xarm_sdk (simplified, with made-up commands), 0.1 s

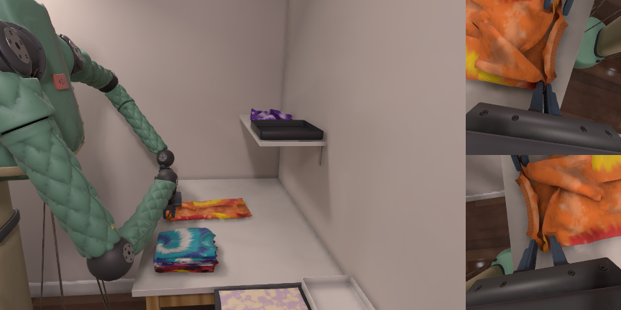R 428 335 809, 1 38 -93, 100 1 1, 26. L 418 496 809, 0 -38 -93, -100 -1 1, 5. Base. Camera 442 -1033 1472, 19 94 -27, 98 -19 2
right.set_servo_cartesian([428.0, 335.2, 808.8, 179.2, -22.2, 91.1])
right.set_gripper_position(204)
left.set_servo_cartesian([418.3, 496.3, 808.5, 179.6, -22.2, -89.1])
left.set_gripper_position(37)
base.move(0.0, 0.0, 0.0)

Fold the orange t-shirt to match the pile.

right.set_servo_cartesian([425.5, 334.9, 810.3, 179.1, -22.3, 91.2])
left.set_servo_cartesian([418.4, 496.3, 808.5, 179.6, -22.2, -89.1])
left.set_gripper_position(51)
